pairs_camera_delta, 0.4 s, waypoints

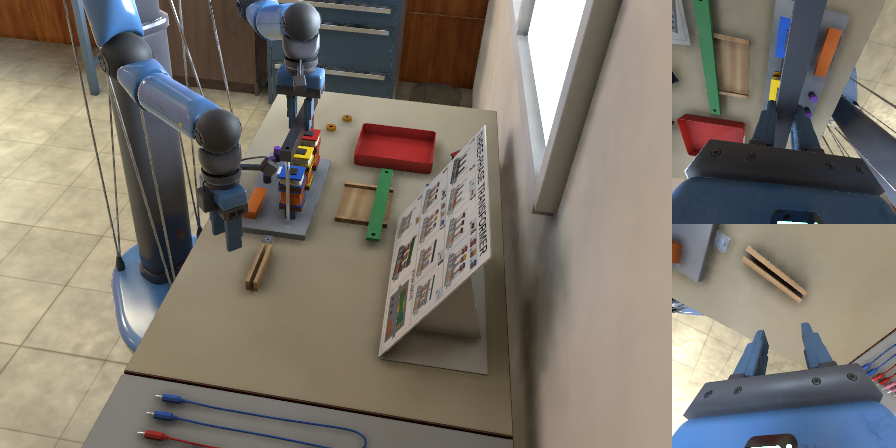R -206 22 1225, -4 80 60, 58 51 -64, 48. L -78 -222 1424, -4 81 59, -98 -13 11, 24. Base. Camera 1672, 4 -79 -61

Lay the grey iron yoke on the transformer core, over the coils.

R: position x=+0 y=-1 z=+0 | L: position x=-1 y=+5 z=+4 grip=-23 | base forward=+0 left=+0 turn_left=+0.0
